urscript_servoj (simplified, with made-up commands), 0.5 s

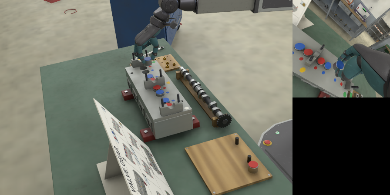R joints 8 96 206 6 -59 -9, 836 -85 171, 0 0 -100, 100 -1 0, 24, tips 14 28 122, 24 67 123, 6 67 123, -8 28 64, -17 31 56. Torso joints 626. Base. Camera 1156 1193 850, -19 -82 -55, -95 29 -12
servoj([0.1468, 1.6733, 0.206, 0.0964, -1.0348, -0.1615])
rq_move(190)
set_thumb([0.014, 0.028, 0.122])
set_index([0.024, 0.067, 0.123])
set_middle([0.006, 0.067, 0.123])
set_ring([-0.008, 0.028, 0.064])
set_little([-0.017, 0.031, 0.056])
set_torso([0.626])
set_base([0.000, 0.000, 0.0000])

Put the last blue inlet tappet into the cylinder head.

servoj([0.2020, 1.6201, 0.216, 0.1350, -0.9846, -0.2319])
rq_move(230)
set_thumb([0.015, 0.041, 0.118])
set_index([0.023, 0.062, 0.122])
set_middle([0.006, 0.060, 0.121])
set_ring([-0.008, 0.029, 0.063])
set_little([-0.016, 0.031, 0.057])
